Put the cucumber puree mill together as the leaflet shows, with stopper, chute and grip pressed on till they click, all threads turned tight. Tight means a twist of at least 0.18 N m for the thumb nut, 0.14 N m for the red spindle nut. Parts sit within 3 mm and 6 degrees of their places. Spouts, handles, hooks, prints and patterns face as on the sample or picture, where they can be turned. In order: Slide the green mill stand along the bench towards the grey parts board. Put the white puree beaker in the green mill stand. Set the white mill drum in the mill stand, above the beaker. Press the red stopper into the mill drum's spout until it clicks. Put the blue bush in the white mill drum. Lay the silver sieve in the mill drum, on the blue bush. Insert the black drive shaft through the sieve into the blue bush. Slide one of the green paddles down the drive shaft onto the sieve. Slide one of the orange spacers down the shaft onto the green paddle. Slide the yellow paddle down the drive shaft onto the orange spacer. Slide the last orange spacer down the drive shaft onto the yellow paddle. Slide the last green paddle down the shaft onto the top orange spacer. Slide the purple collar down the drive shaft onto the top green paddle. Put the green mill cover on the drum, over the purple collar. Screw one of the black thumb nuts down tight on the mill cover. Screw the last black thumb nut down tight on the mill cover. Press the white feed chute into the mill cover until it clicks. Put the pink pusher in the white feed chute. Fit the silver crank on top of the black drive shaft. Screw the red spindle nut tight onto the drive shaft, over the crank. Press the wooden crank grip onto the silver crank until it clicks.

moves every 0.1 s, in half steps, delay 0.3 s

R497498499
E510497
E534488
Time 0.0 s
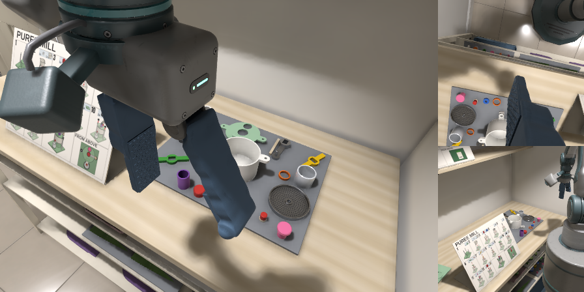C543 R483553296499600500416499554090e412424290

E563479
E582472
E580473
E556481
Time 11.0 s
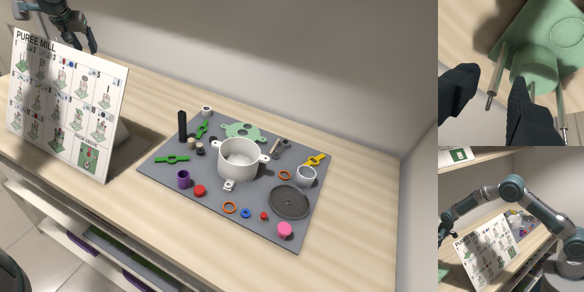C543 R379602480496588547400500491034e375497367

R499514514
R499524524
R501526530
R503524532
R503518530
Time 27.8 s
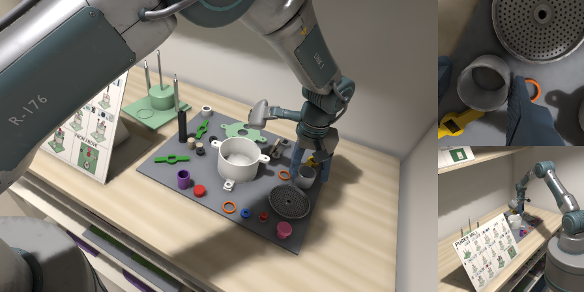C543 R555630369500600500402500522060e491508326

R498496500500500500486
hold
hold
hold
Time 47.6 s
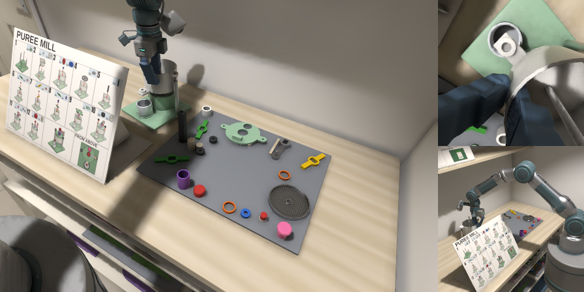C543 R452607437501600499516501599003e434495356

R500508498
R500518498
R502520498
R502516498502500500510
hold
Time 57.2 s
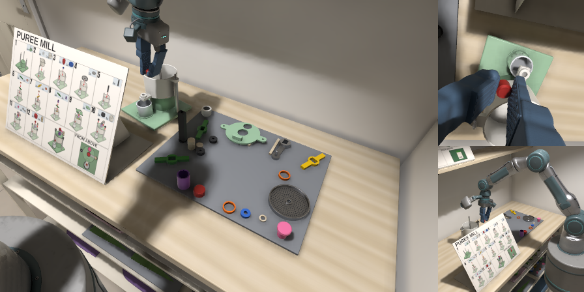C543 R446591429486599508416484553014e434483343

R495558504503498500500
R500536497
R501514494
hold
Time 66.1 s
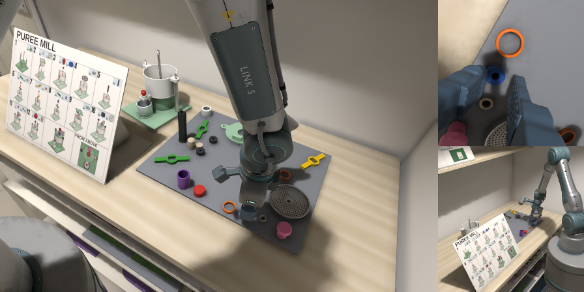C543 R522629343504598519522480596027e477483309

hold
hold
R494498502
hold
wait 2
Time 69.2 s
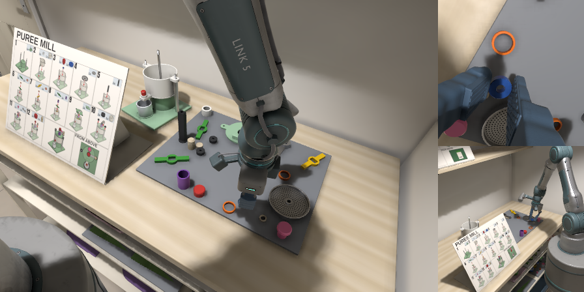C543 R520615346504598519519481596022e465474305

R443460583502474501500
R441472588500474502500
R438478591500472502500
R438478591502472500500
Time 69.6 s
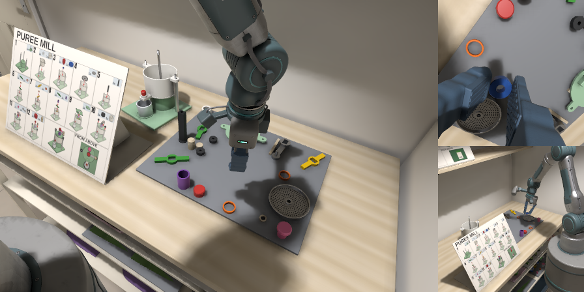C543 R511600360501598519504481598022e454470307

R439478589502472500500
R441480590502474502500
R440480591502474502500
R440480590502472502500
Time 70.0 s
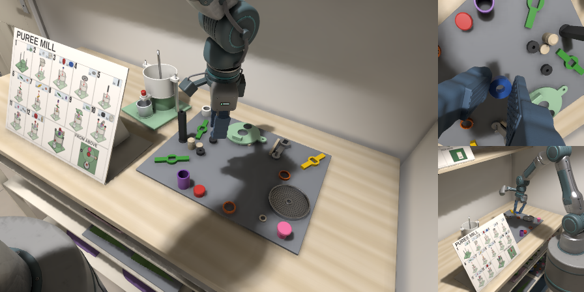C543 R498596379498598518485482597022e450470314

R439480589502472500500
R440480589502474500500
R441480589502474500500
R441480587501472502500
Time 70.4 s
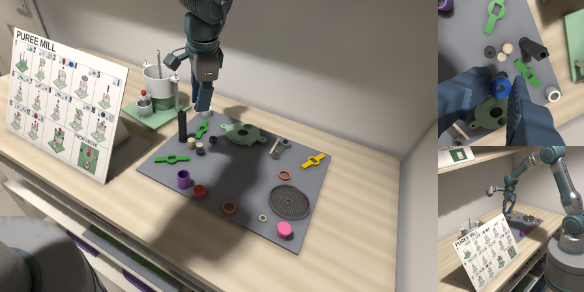C543 R486592399494598517466482592022e446473323

R441480588501472503500
R441480589502474501500
R442480588502474501500
R442478587502474501500
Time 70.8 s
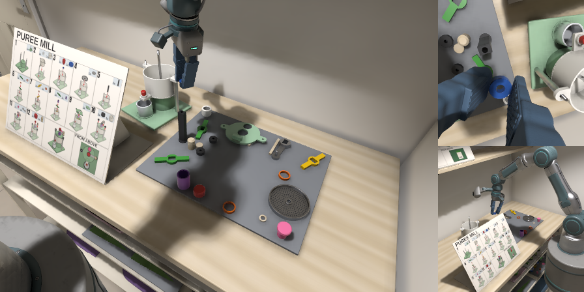C543 R473588418490598515448482583022e443478334

R444478585502474501500
R445480581502474501500
R453484569503478502500
R465490554503484502500
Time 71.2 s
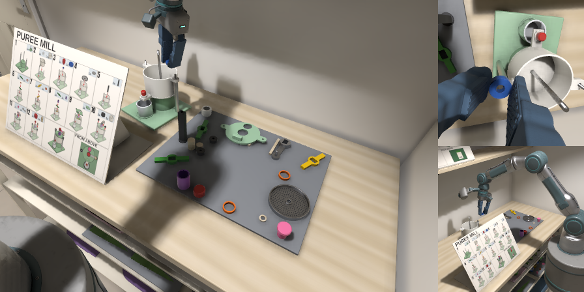C543 R461584437487598513433482572022e440487346

R481500528502490501500
R491512510
R497510500
hold
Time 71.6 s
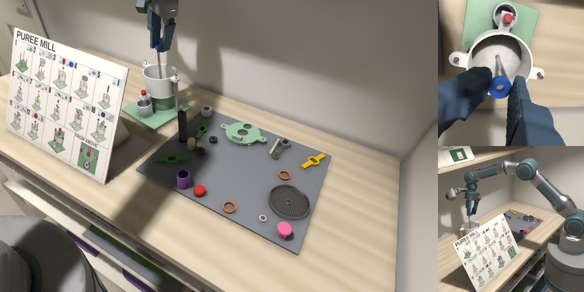C543 R451582452485598511423481561022e438495354

hold
hold
hold
R503498494
R504496493
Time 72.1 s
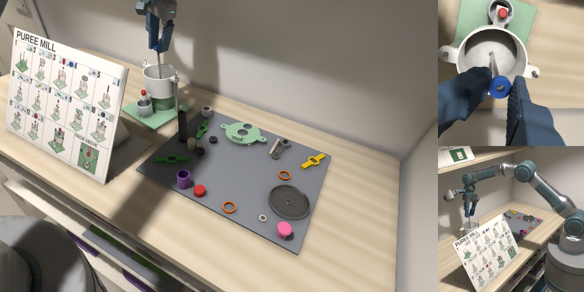C543 R451584452485598511422481560022e438496355

hold
hold
hold
R500500497
R501502499
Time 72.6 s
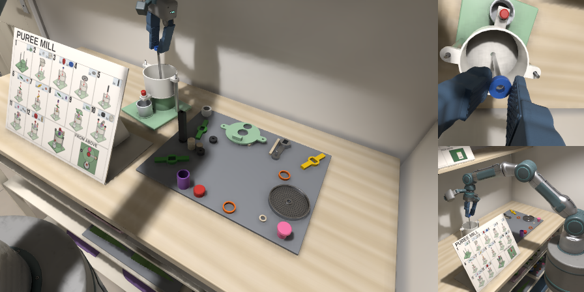C543 R451584452485598511422481560022e438495355

R501506499
R501506499
R501508496
hold
hold
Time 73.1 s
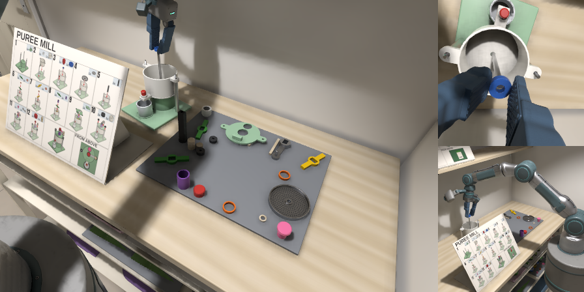C543 R451585452485598511422481560022e438496355

hold
R500506497
R501516496500498497500
R501526496
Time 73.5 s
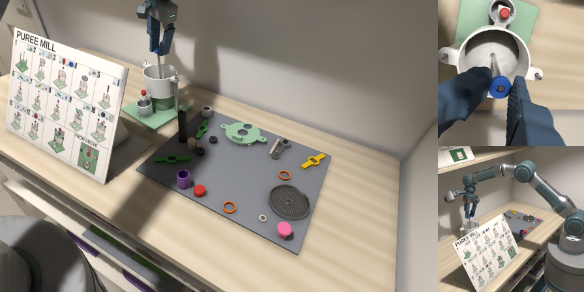C543 R451586452485598511422481560022e438496355

R503530497498500496500
R503534497496500496500
R501534496496500493500
R501534496496500493500
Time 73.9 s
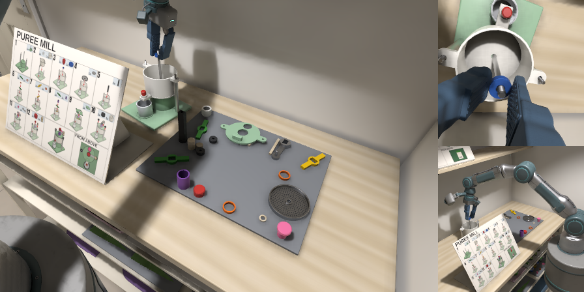C543 R451591452486598511422482560022e438497356

R501534496497500494500
R501538496496500496500
R502540496496500496500
R502542496
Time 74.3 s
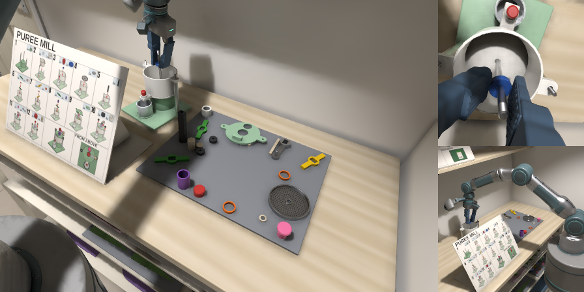C543 R451599452491599508421488560022e437501359

R502540496499500499500
R502532496
R502524496500500497510
R502510496501500499505
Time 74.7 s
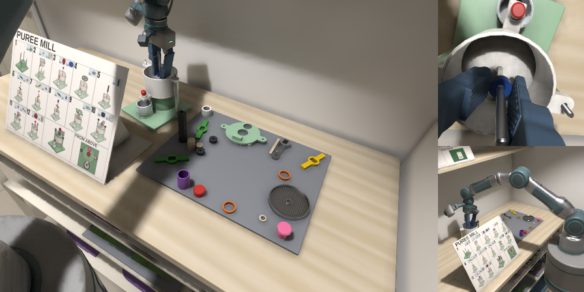C543 R451608452493600505421491560022e437505362

R502500496500500500500
hold
hold
hold
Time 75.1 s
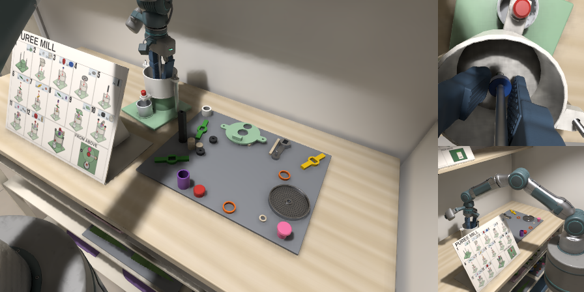C543 R451612452493600506421491560031e437506363

hold
hold
R499486499
R499472499
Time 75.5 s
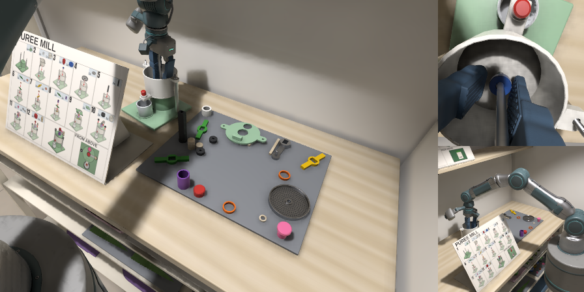C543 R451612452493600505421491560027e437507363

R499448499
R500428497
R499408496
R502398496
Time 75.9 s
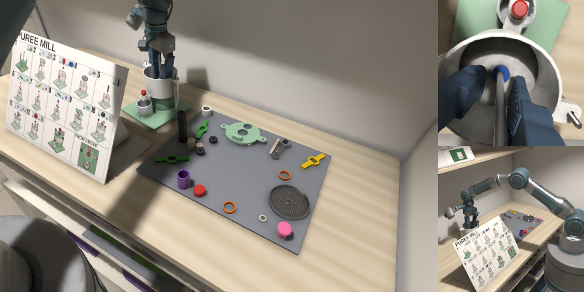C543 R451606452493600505421491560027e437504362

R506406489
R517426480500500500533
R535460461
R550492442
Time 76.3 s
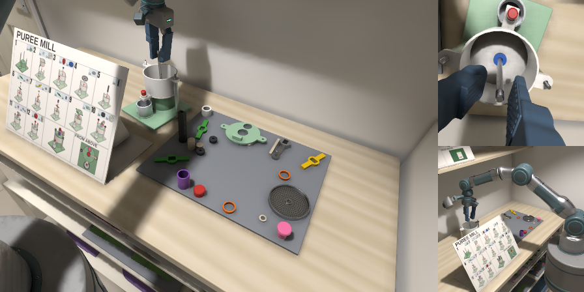C543 R451587452494600506421491560027e436498357

R562514428499498501500
R568524423
R570528422500498500500
R570528419
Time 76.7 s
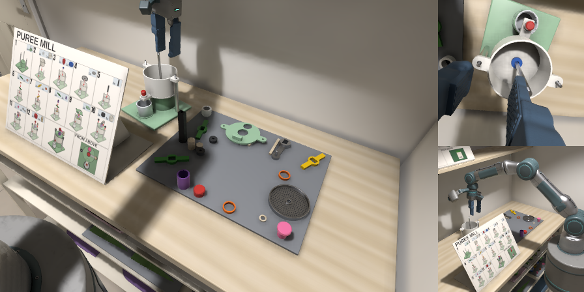C543 R461584441493600505420491560060e440490350

R571526420500498500500
R572528421
R572528421499498498500
R571528420499498498500
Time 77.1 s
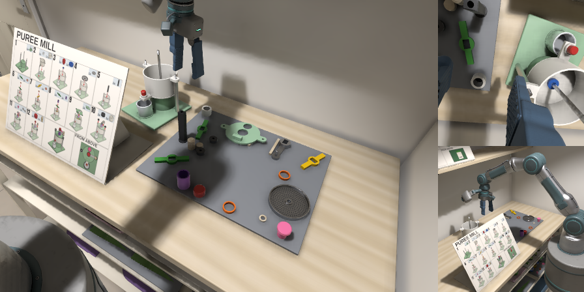C543 R476590425492600506420490559060e446485341

R569528420499498498500
R569528421
R569526421500498500500
R570526421
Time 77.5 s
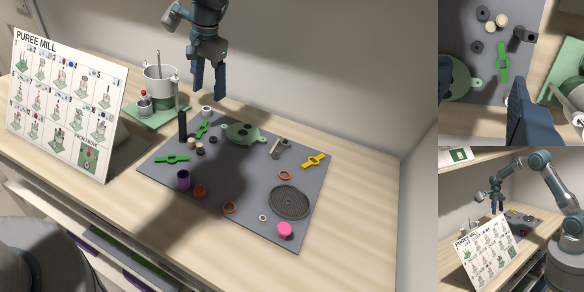C543 R491597408492600506419490557060e453483335

R570528421499498498500
R570528421499498498500
R570528422499498498500
R569528420
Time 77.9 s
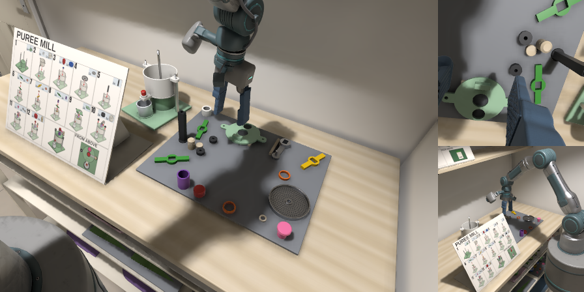C543 R507603392492599506418490556060e461483329

R568528422499498498500
R568528422
R569528422500498500500
R567528424
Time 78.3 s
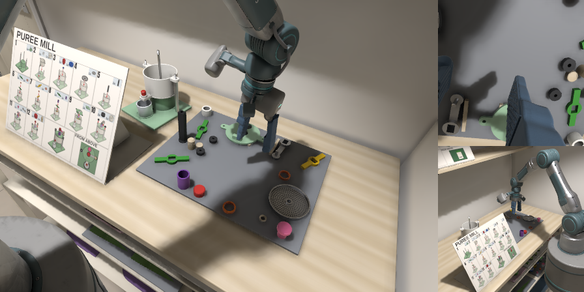C543 R522610375492599506417490555060e470485323

R563526428499498498500
R554530437
R536542459
R517554479
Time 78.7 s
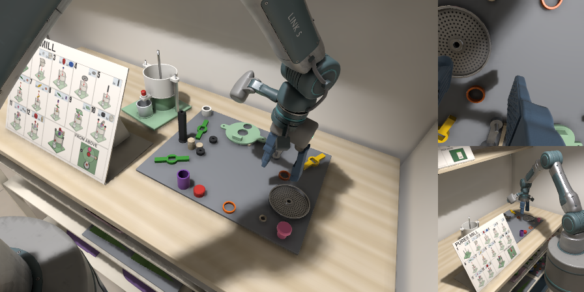C543 R537616359491599506416489554060e480489317

R502546493
R499530498
R497514500
hold
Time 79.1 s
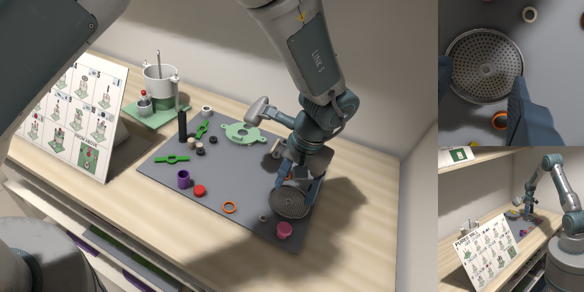C543 R542626353491599506416490554060e487495316

hold
hold
hold
hold
R494498502
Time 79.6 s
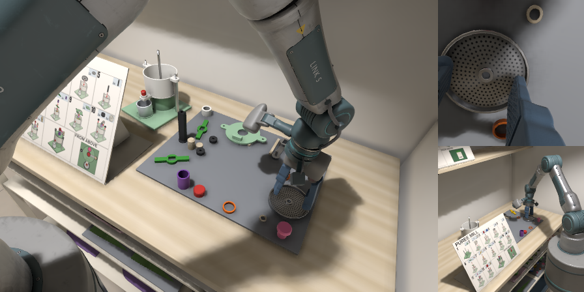C543 R542629353492600505416490554060e488496317

hold
hold
R497496500
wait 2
R496504498
R496512498
R496520498
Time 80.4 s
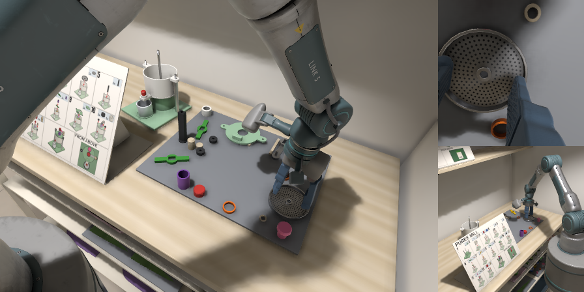C543 R542629354492600505416490554060e488496317

R497520500
R497516500
R497510500500500500504
hold
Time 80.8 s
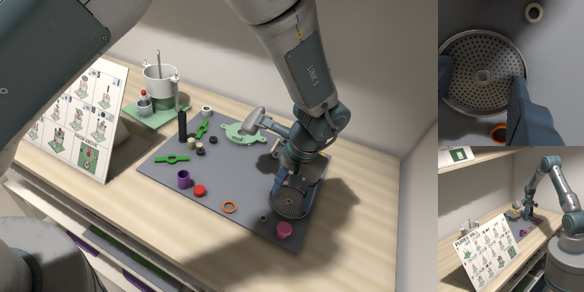C543 R542632354492600505416490554060e489498318

hold
hold
R497502500501500502505
hold
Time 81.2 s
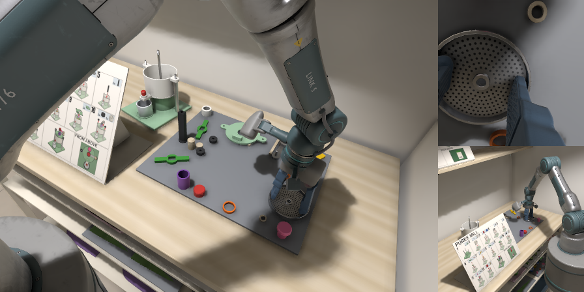C543 R542634354492600505416491554064e490499318

hold
hold
R499490498
R497478500
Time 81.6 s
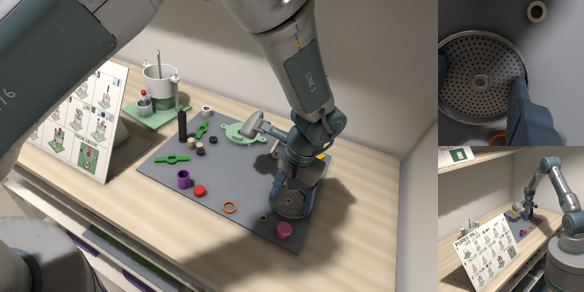C543 R541634354492600505416491554066e490499318

R492462503500498500500
R483450511
R466444531500496500500
R449442548500494500500
R438440561500492500500
